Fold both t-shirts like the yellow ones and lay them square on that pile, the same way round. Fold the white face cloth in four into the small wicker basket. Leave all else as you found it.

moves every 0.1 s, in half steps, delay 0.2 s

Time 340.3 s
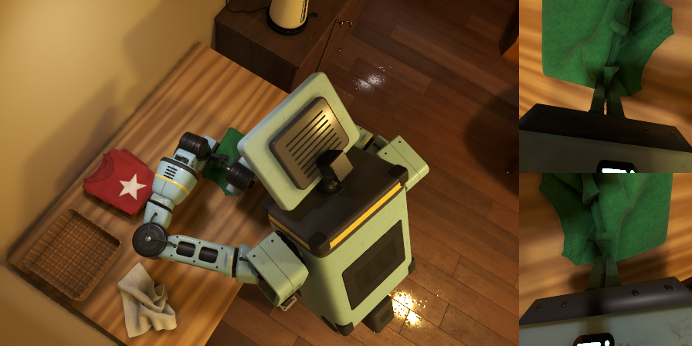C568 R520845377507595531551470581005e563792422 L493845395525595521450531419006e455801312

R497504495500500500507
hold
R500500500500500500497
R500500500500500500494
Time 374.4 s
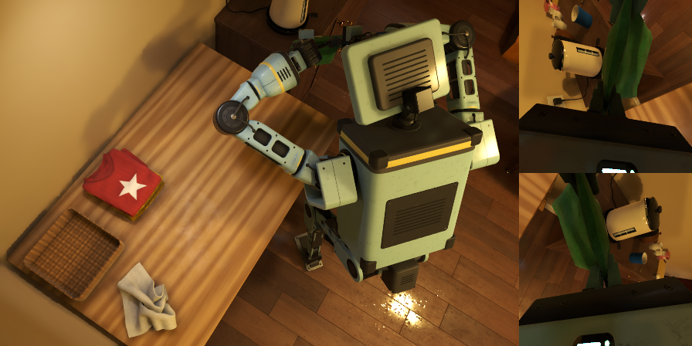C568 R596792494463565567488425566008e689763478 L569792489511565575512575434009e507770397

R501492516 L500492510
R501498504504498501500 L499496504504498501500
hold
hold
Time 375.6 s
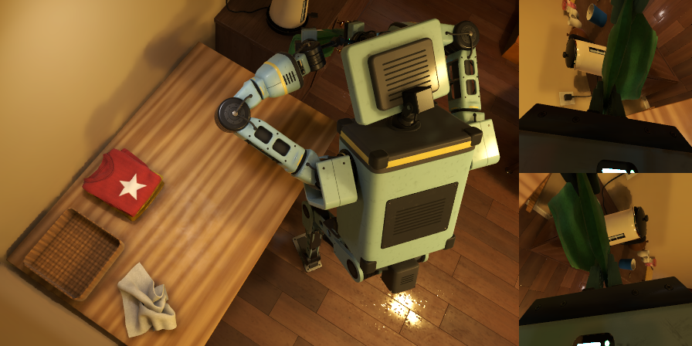C568 R596790499458557570485419557008e693764479 L569790492505557582514581443009e508770400

B502510524
B503515534
R496500499 B504519543
B504523552
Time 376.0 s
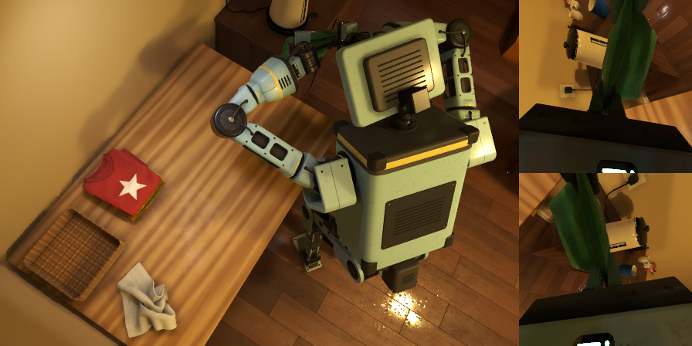C568 R586790496454557568483419556008e687764481 L560789488501557582517581444009e505770394

B504526560
B504528567
B505531572
B505533576
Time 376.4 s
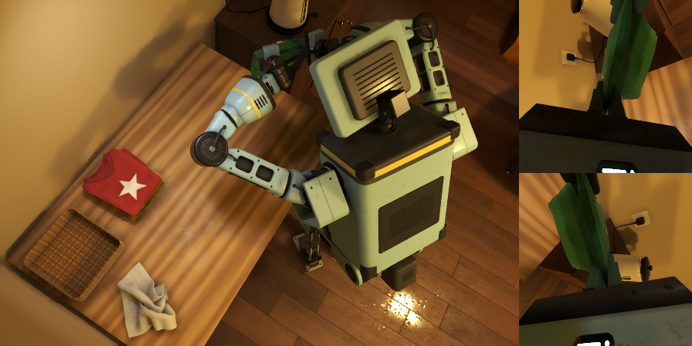C568 R555790482444557560474419553008e659764484 L531790471488557581526581447009e492770371

B505534579
B505534579
B505534579
B504533577
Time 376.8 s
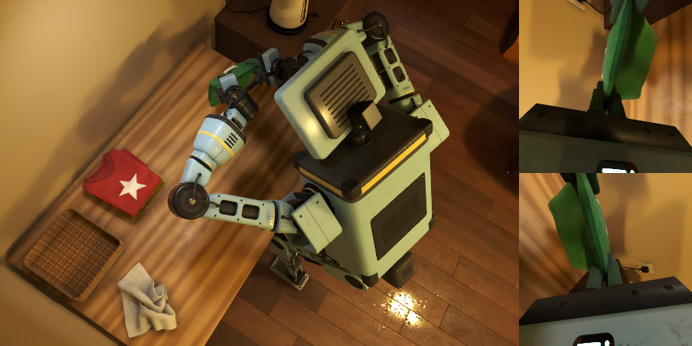C568 R516790455432557545462419545008e618764481 L495790438469557576537581455009e481770333

B504531575
L502498498500498500500 B505530570
B505527564
L500500502 B504524556
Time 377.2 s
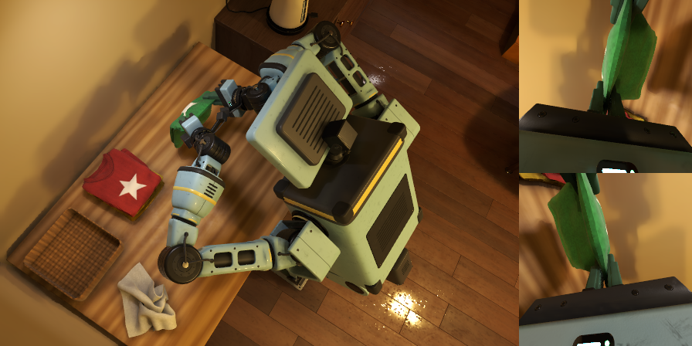C568 R484790420423557528453419535008e577764468 L468790398452557567547581465009e478770293

B503521549
B503517539
B503512530
B502508520
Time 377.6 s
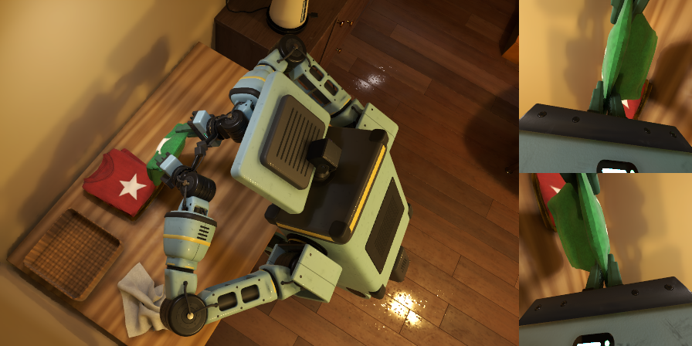C568 R467790391419557516448419527008e549764453 L455790367442557558552581473009e482770263

B501504509
hold
hold
hold
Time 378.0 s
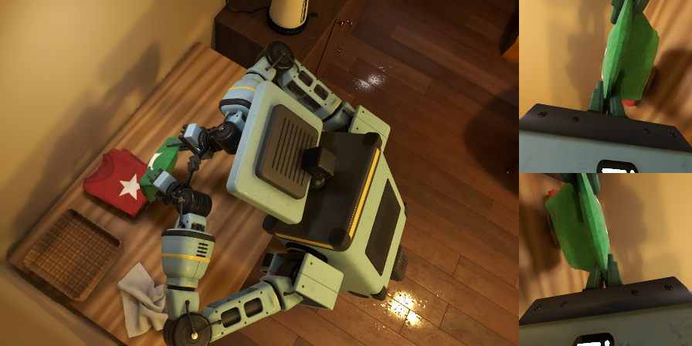C568 R463790381419557512447419524008e539764446 L452790357439557555553581475009e485770252

hold
hold
hold
hold
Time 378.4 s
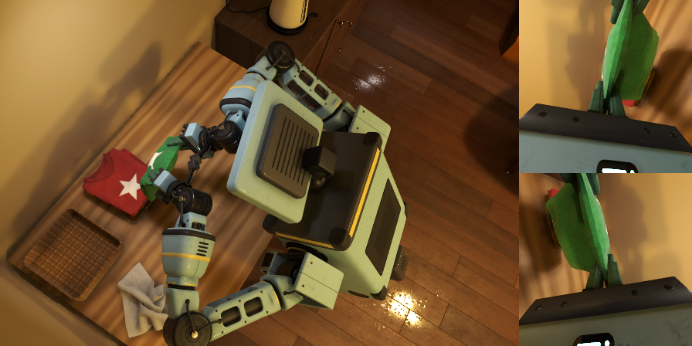C568 R463790382419557511447419525008e540764446 L452790358439557555553581475009e485770252

L500500500
hold
hold
hold
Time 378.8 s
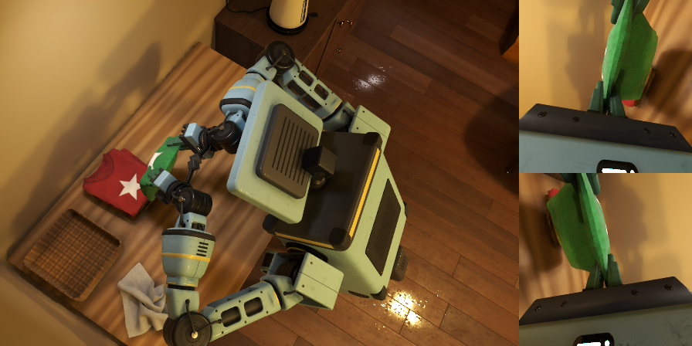C568 R463790382419557512447419525008e539764446 L452790358439557555553581475009e485770252

hold
R496498501 L494498501
R489498502 L489498502502502500500
R485498503500502502500 L483498503
R481498503502502502500 L479498502
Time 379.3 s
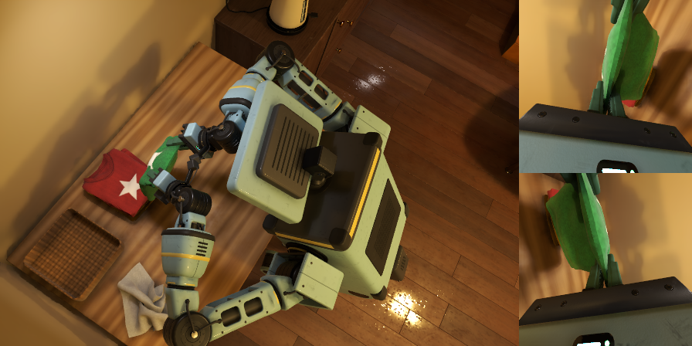C568 R462789382419557512447419525008e539764446 L451789358439557555553581475009e485770252

R477498504502502502500 L475498503502500502500
R471498503502500502500 L471498503501502504500
R465496503501500504500 L463498503501502504500
R458496504503502505500 L456496504
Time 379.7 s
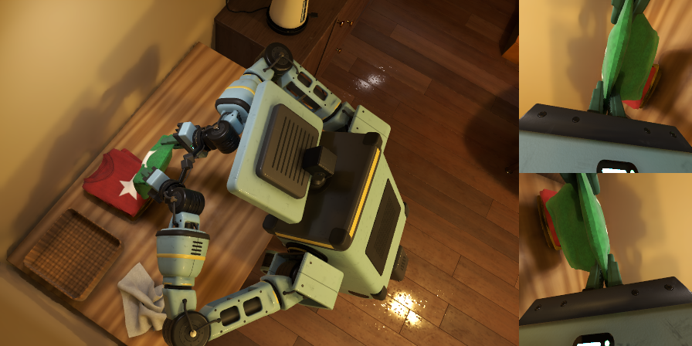C568 R458789383418556513448418525008e538765445 L446789359439556557552582475009e484771253

R454498505503502505500 L452496505503502505500
R453498503503502505500 L450498505503502505500
R450498505503502505500e488502477 L446498504503502505500e494504509
R450498505503502505500e488502477 L448498506503502505500e496500511
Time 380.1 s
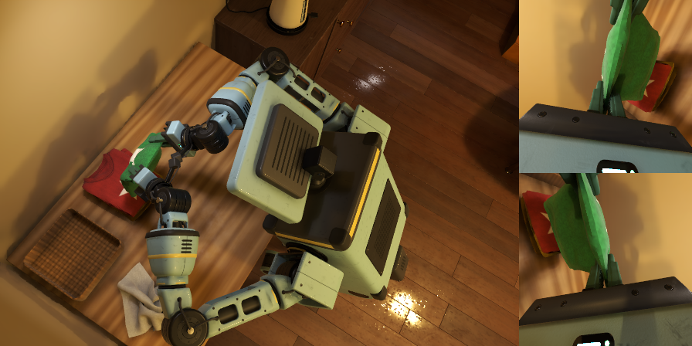C568 R449788384417553515451416525008e536766441 L437788360439553558549584475009e483773254

R454496507501502504500e490504480 L450498507503502505500
R456498508501502504500 L452500507
R456498508501502504500 L454500507502502502500
R458502508504502503500 L455500510501502504500
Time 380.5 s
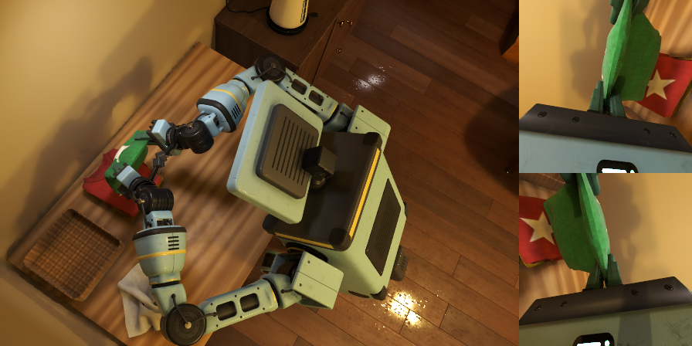C568 R438788385416551517454415524008e533767436 L425788361438551560546585476009e482773257

R457502510504502503500 L455500510
R457502510501502504500 L455502512504502503500
R457502512501502504500 L455504512504502503500
R459502511502502502500 L455504512502502502500
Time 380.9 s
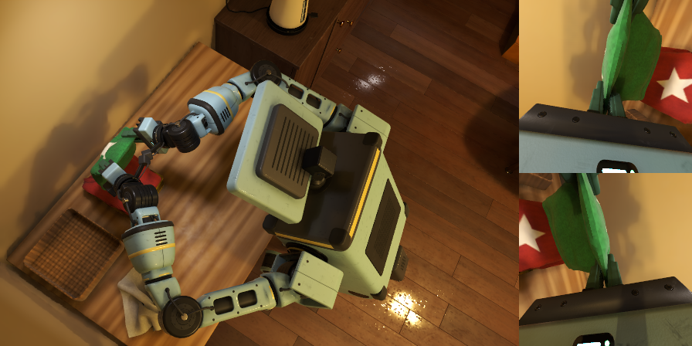C568 R428788387415549520456414524008e530770432 L416788364438549561544586476009e480775261

R461502511502502502500 L459502513502502502500
R463502511 L463504511
R468502508502502502500 L468504510502500502500
R474502509 L472504509e497500518
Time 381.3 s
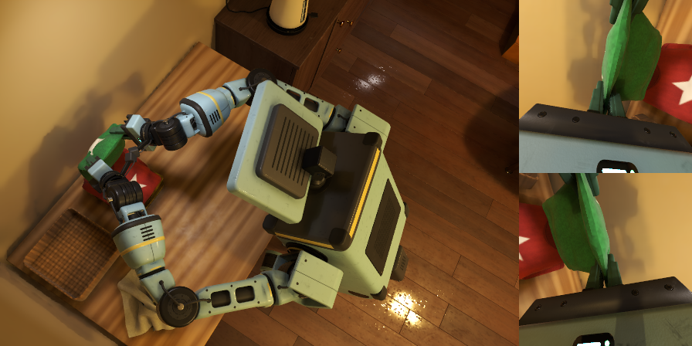C568 R419789390415547521457413524008e527772426 L406789367439547563542587476009e478777267

R478502506502500502500 L476502508502500502500
R482504507502500502500 L480502506
R485504505 L485506505
R487504506 L487504504502500502500
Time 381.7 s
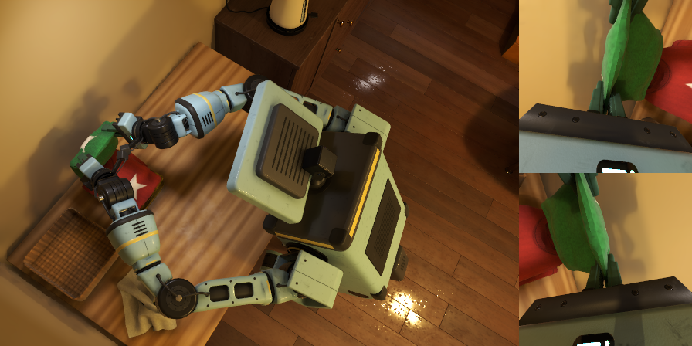C568 R414790392414546522459412524008e526774422 L400790369439546564541588476009e477777271

L493502503
hold
hold
L500500500
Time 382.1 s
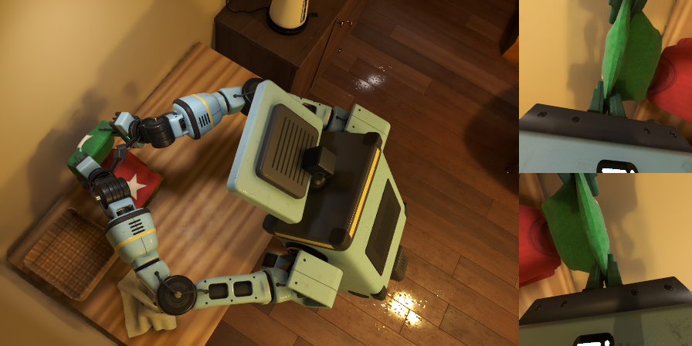C568 R412791393414546522459412524008e525776419 L398791370438545564540588476009e476778273

hold
hold
hold
hold
